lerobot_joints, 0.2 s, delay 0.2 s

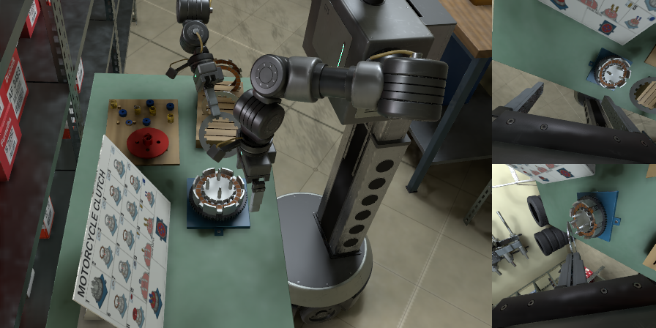R joints 100 22 -110 109 -17 13 1, 452 76 218, -15 80 -58, 0 -58 -81, 1. L joints -30 137 33 116 -64 31 149, 447 389 293, 0 0 -100, 0 -100 0, 110. Torso joints 778. Camera 695 1061 1151, -22 -63 -74, -97 23 9
{"right_j1.pos": 99.8, "right_j2.pos": 21.6, "right_j3.pos": -110.0, "right_j4.pos": 109.2, "right_j5.pos": -17.0, "right_j6.pos": 13.4, "right_j7.pos": 0.8, "right_grip.pos": 1, "left_j1.pos": -30.4, "left_j2.pos": 136.7, "left_j3.pos": 32.9, "left_j4.pos": 116.1, "left_j5.pos": -64.4, "left_j6.pos": 31.2, "left_j7.pos": 148.9, "left_grip.pos": 100, "t1.pos": 777.5}

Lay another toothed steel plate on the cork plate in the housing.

{"right_j1.pos": 78.8, "right_j2.pos": 14.4, "right_j3.pos": -109.1, "right_j4.pos": 89.3, "right_j5.pos": 2.7, "right_j6.pos": 24.3, "right_j7.pos": -17.7, "right_grip.pos": 0, "left_j1.pos": -30.2, "left_j2.pos": 136.7, "left_j3.pos": 32.9, "left_j4.pos": 116.3, "left_j5.pos": -64.5, "left_j6.pos": 31.3, "left_j7.pos": 149.1, "left_grip.pos": 100, "t1.pos": 776.9}
